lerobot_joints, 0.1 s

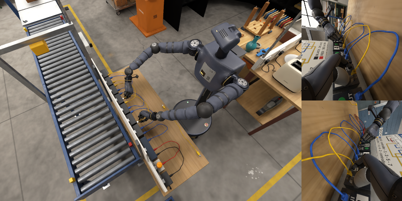R joints 74 47 -87 61 134 -41 -120, 708 -283 93, 65 5 -76, -4 100 3, 4, tips 16 33 124, 16 60 126, 7 45 64, -10 43 57, -21 42 51. L joints 100 7 -139 68 61 5 5, 704 -22 92, 66 -3 -75, 1 100 -3, 3, tips 15 -35 124, 15 -61 126, 7 -45 64, -11 -43 57, -22 -42 51. Torso joints 765. Base. Camera 850 426 1227, -24 -43 -87, -86 51 -2
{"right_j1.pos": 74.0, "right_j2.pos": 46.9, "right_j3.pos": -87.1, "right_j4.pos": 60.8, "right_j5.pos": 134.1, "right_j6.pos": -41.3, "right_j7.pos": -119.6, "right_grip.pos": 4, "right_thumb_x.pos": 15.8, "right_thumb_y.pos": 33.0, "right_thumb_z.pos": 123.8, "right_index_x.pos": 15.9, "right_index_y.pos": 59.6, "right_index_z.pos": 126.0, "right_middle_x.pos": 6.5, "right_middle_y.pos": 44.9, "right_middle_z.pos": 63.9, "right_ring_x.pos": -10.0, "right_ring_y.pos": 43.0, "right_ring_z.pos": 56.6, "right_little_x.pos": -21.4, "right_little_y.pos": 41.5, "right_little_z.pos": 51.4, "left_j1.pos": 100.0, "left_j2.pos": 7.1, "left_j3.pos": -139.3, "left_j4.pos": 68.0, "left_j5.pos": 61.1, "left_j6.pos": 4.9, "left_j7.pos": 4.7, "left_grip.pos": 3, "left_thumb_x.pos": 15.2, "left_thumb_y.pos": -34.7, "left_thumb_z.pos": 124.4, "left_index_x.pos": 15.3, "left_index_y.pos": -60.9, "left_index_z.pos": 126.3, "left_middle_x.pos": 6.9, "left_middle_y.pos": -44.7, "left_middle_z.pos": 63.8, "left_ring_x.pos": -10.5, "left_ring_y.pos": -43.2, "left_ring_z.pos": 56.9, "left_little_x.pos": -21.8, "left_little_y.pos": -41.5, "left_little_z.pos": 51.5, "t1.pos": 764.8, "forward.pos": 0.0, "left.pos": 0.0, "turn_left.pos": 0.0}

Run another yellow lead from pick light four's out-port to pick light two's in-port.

{"right_j1.pos": 73.5, "right_j2.pos": 46.0, "right_j3.pos": -86.2, "right_j4.pos": 58.8, "right_j5.pos": 134.7, "right_j6.pos": -43.1, "right_j7.pos": -121.5, "right_grip.pos": 0, "right_thumb_x.pos": 16.1, "right_thumb_y.pos": 40.2, "right_thumb_z.pos": 122.0, "right_index_x.pos": 17.0, "right_index_y.pos": 51.8, "right_index_z.pos": 124.0, "right_middle_x.pos": 6.5, "right_middle_y.pos": 45.0, "right_middle_z.pos": 63.8, "right_ring_x.pos": -10.1, "right_ring_y.pos": 43.1, "right_ring_z.pos": 56.5, "right_little_x.pos": -21.1, "right_little_y.pos": 40.8, "right_little_z.pos": 51.5, "left_j1.pos": 100.3, "left_j2.pos": 6.3, "left_j3.pos": -140.7, "left_j4.pos": 67.0, "left_j5.pos": 61.2, "left_j6.pos": 6.4, "left_j7.pos": 5.9, "left_grip.pos": 0, "left_thumb_x.pos": 16.1, "left_thumb_y.pos": -44.3, "left_thumb_z.pos": 121.4, "left_index_x.pos": 16.4, "left_index_y.pos": -50.6, "left_index_z.pos": 123.2, "left_middle_x.pos": 6.8, "left_middle_y.pos": -44.8, "left_middle_z.pos": 63.7, "left_ring_x.pos": -10.6, "left_ring_y.pos": -43.2, "left_ring_z.pos": 56.8, "left_little_x.pos": -21.4, "left_little_y.pos": -41.5, "left_little_z.pos": 51.5, "t1.pos": 764.8, "forward.pos": 0.1, "left.pos": 0.0, "turn_left.pos": 0.0}
